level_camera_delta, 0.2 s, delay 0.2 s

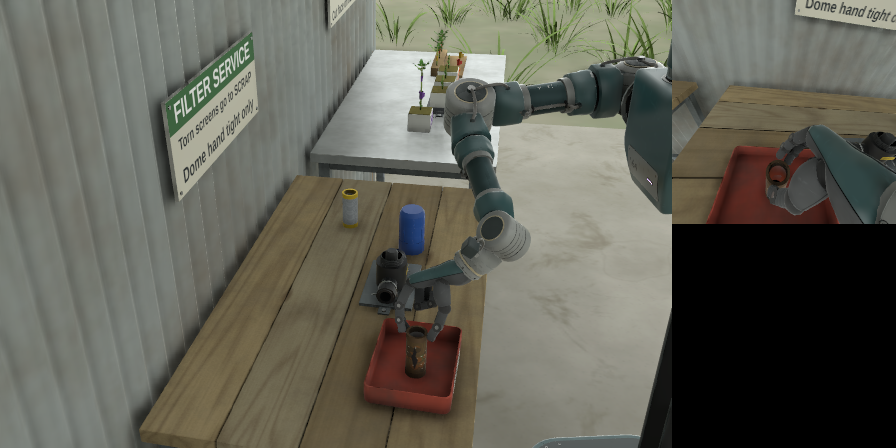R 125 801 1040, -25 88 -41, -85 1 53, 37, tips 16 19 125, 25 71 126, 6 71 126, -10 43 56, -22 42 51. Camera 898, -1 49 87, 100 2 0

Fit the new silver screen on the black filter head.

R492434546500507501544t499477500i499525500m500525500r500498508l500497506
